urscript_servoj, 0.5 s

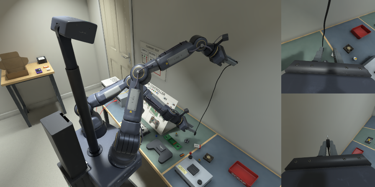R joints -41 52 -113 52 41 56 24, 619 -420 637, 64 -62 -47, -76 -58 -28, 11. L joints -36 79 15 69 -116 21 92, 545 -316 142, 57 -54 -62, -70 -72 0, 34. Torso joints 588. Base. Camera -269 -634 980, 59 59 -56, 70 -72 -2
servoj([-0.7242, 0.8990, -1.9798, 0.9150, 0.7167, 0.9698, 0.4203]) # right
rq_move(230) # right
servoj([-0.6226, 1.3767, 0.2687, 1.2064, -2.0177, 0.3589, 1.6129]) # left
rq_move(176) # left
set_torso([0.588])
set_base([0.000, 0.000, 0.0000])

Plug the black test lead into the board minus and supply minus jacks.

servoj([-0.7400, 0.8914, -1.9832, 0.9224, 0.7135, 0.9463, 0.4030]) # right
rq_move(255) # right
servoj([-0.6323, 1.3961, 0.2622, 1.1701, -1.9878, 0.3489, 1.5863]) # left
set_base([0.000, 0.000, -0.0001])
